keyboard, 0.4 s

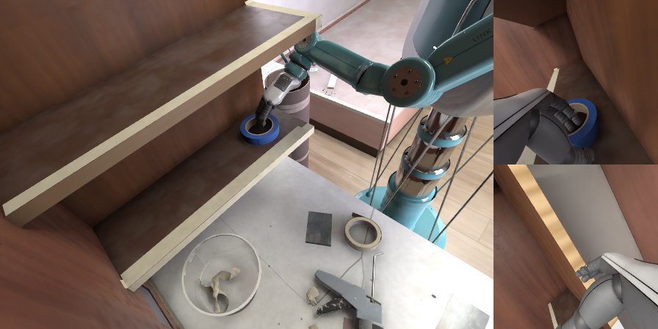R 84 -125 776, -13 28 -95, -99 -3 12, 96, tips 15 -12 123, 21 106 124, 4 106 125. L -27 506 631, -37 92 10, 55 13 83, 38, tips 15 -20 124, 21 -73 125, 4 -73 125. Camera 777, -12 75 65, 99 16 0

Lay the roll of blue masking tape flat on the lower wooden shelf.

L> d7 r33 s5 x1 thumb 0 -1 0
